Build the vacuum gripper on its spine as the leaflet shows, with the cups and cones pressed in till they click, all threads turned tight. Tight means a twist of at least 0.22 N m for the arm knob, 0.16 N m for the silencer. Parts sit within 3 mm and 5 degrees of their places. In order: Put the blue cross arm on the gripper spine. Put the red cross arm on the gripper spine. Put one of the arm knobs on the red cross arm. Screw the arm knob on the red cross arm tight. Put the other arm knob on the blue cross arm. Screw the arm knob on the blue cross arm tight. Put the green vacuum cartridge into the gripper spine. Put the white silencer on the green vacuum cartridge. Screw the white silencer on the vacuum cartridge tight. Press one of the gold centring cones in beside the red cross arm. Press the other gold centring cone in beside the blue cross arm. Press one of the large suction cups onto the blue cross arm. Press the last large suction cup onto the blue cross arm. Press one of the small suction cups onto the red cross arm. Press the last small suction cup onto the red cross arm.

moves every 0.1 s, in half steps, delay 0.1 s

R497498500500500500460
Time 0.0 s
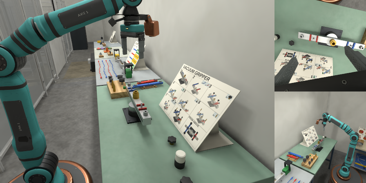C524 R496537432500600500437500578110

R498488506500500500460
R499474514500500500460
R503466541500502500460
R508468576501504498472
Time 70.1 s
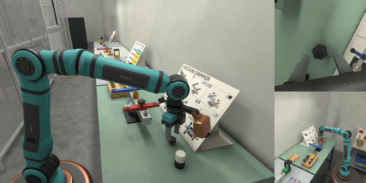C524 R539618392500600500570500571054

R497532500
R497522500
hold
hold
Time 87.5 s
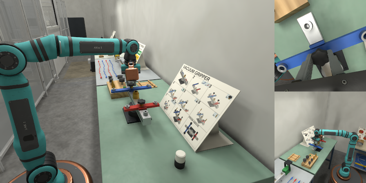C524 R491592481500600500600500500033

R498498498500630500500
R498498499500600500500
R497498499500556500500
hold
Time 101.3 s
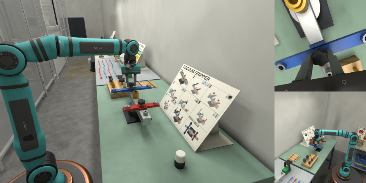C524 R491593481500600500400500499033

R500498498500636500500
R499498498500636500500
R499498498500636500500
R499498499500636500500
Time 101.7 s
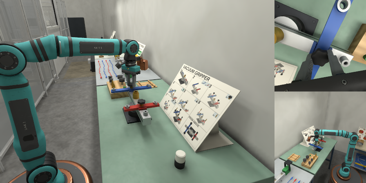C524 R491593481500600500437500578033

R498498499500636500500
R499498497500636500500
R498498498500638500500
R500498498500638500500
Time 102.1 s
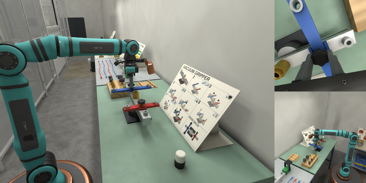C524 R491593481500600500503500600033

R500498498500636500500
R499498498500636500500
R499498498500636500500
R500498497500636500500
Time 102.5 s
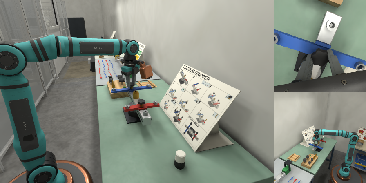C524 R491593481500600500574500567033

R499498497500636500500
R499498497500636500500
R498498498500636500500
R498498498500634500500
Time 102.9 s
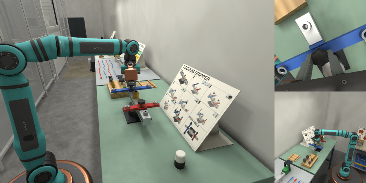C524 R491593481500600500600500493033

R499498498500600500500
R499498498500556500500
hold
R499498498500504500500
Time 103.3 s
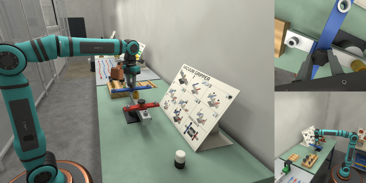C524 R491593481500600500576500435033

hold
hold
R499498498500500500517
hold
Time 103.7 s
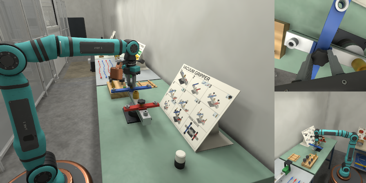C524 R491593481500600500575500434034

hold
hold
R499496498500496500500
R499496498500464500500
R499498498500420500500
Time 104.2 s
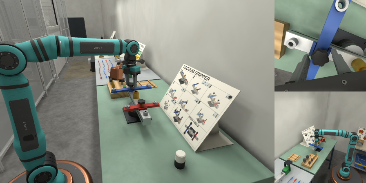C524 R491593481500600500576500435050

R497498500500384500500
R497498499502368499500
R497496499502364499500
R498496498500364498500
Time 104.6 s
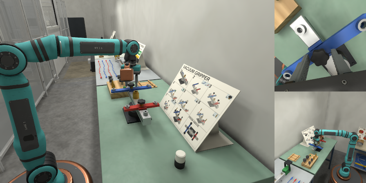C524 R491593481500600500600500494050

R498498498500364498500
R498498500500364498500
R498498499500364500500
R498498499500364500500
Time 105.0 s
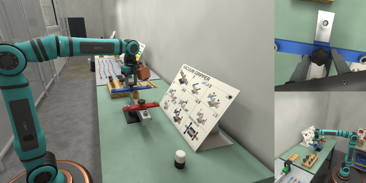C524 R491593481500600500574500568050

R499498499500364500500
R497498499502364499500
R497496499502364499500
R498496498502364498500
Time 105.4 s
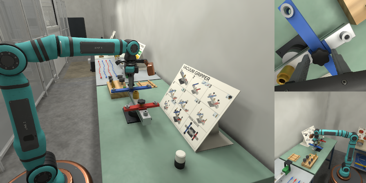C524 R491593481500600500502500600050

R498496498500364498500
R498498499500364500500
R498498499500364500500
R500498500500364500500
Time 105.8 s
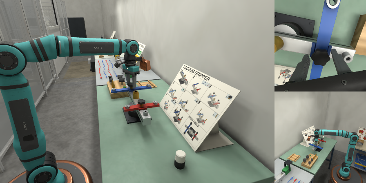C524 R491593481500600500429500571050

R499498498500364500500
R497496499500364500500
R498498499501364502500
R498498500500364502500
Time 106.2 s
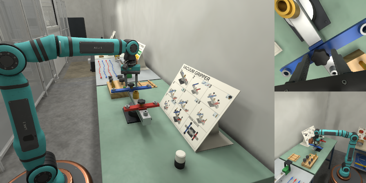C524 R491593481501600500400501498050

R500498498500364500500
R500498500500364500500
R498496499500364500500
R497498500500366500500
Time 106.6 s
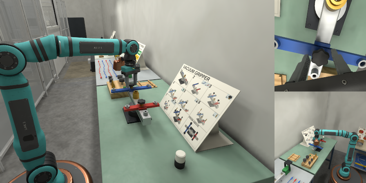C524 R491593481500600500432500427050

R497498500500400500500
R497498499500444500500
hold
hold
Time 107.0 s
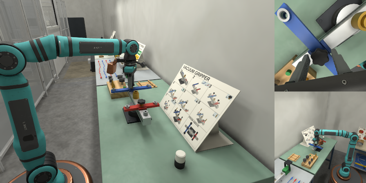C524 R491593481500600500480500402050

hold
R500498498500500500460
R500498498500500500460
R500498498500500500460
R498498498500500500490
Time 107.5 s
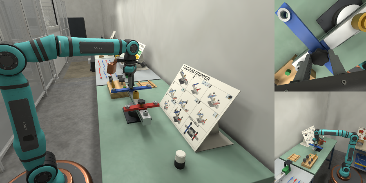C524 R491593481500600500481500402034

R498498498500502500490
R498498498500534500490
R498498498500578500500
R498498499500614500500
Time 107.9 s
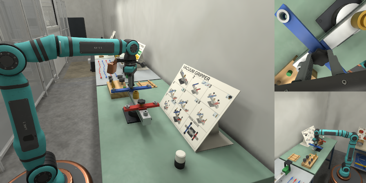C524 R491593481500600500472500404033

R497498499500628500500
R499498498500630500500
R499498499500630500500
R498498499500632500500
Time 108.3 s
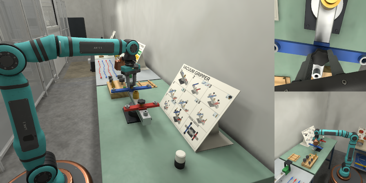C524 R491593481500600500414500448033

R498498499500632500500
R498498500500632500500
R498498498500630500500
R500498498500630500500
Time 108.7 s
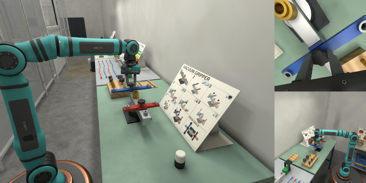C524 R491593481500600500403500523033

R499498498500632500500
R499498498500632500500
R499498498500632500500
R498498499500630500500
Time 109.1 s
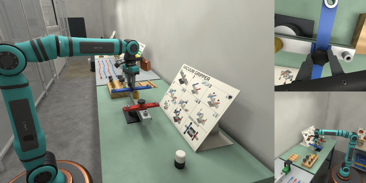C524 R491593481500600500447500585033

R499498497500632500500
R501498498500632500500
R500498498500632500500
R500498498500630500500
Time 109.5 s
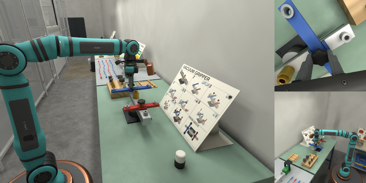C524 R491593481500600500522500598033

R499498498500630500500
R499498498500632500500
R500498497500632500500
R500498497500632500500
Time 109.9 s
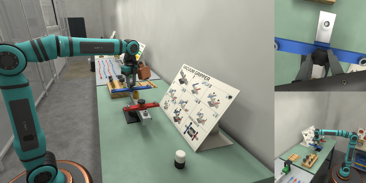C524 R491593481500600500584500555033

R499498497500630500500
R499498498500618500500
R498498498500600500500
R500498496500578500500
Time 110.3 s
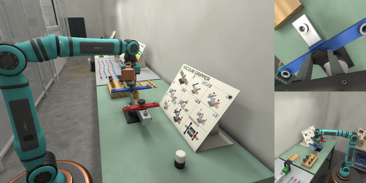C524 R491593481500600500599500484033

R499498496500560500500
R499498496500538500500
R498498496500520500500
hold
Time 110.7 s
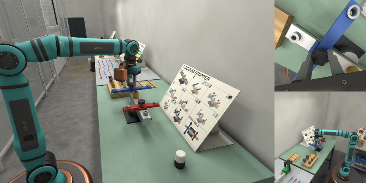C524 R491593481500600500588500453033

hold
hold
R499498498500500500500
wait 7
R499498498500500500518
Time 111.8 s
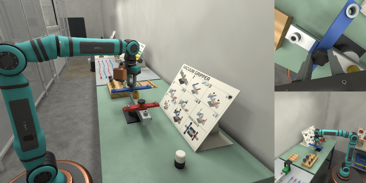C524 R491593481500600500587500451033

hold
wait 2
R497496499
R497482499
R497464502499498498500
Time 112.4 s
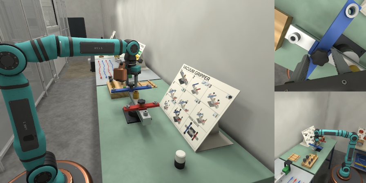C524 R491593481500600500587500451051

R487450526499480498500
R478446558500454500500
R466460590500422500500
R461478606500400500500
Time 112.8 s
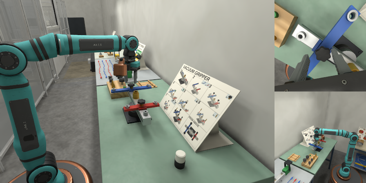C524 R490586485500600500592500460051

R460496608500386500500
R460506606500382500500
R460516605502382500500
R461524604502384500500
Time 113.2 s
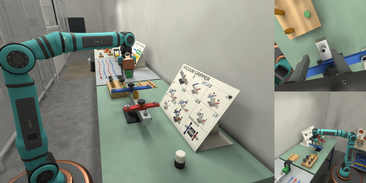C524 R484584503500600499598500521051

R463540602502392501500
R466554592502406501500
R474560565503434500500
R486554536502464499500
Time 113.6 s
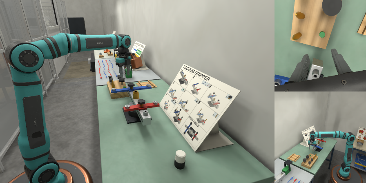C524 R478591520500600499565501576051

R494534512502486499500
hold
R499504498
hold
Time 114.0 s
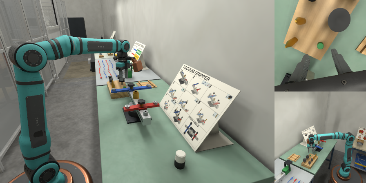C524 R476598525500600499551500586051

hold
R501510497500500500485
R501522497
R499540498
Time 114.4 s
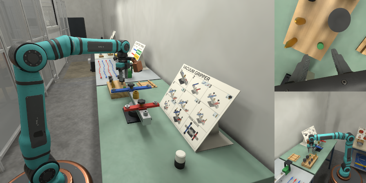C524 R476598525500600500552500586044

R499552498
R499560498
R499562498
R499552498
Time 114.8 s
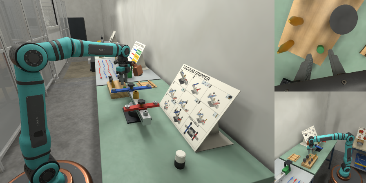C524 R476607525500600500551500586036

R499540498
R499522498
hold
hold
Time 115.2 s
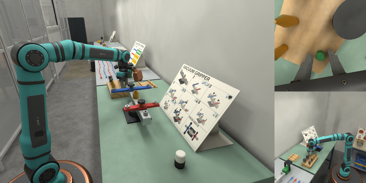C524 R476615525500600500551500586036

hold
R499496498500500500464
hold
hold
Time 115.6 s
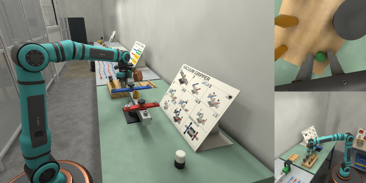C524 R476615525500600500551500586022

hold
R499496498
R499482498
R499466498
R499448498
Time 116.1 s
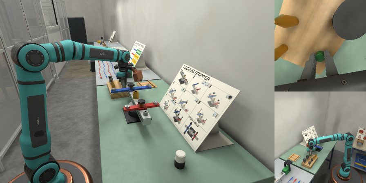C524 R476614525500600499551500586019

R499438498
R501426495500498500500
R503416486500494500500
R509404464500486500500
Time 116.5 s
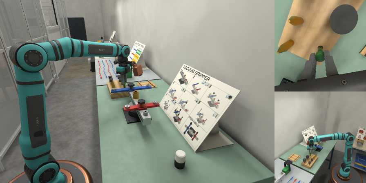C524 R476604525500600500551500586019

R516396440500476500500
R524398416500466500500
R529404400500460500500
R535420388500456500500
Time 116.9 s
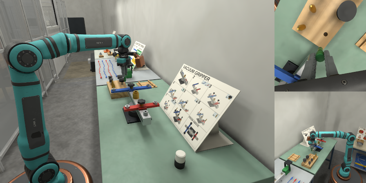C524 R479587515500600500538500593019

R536430380500454500500
R537442374500452500500
R538452370500452500500
R541462368500452498500
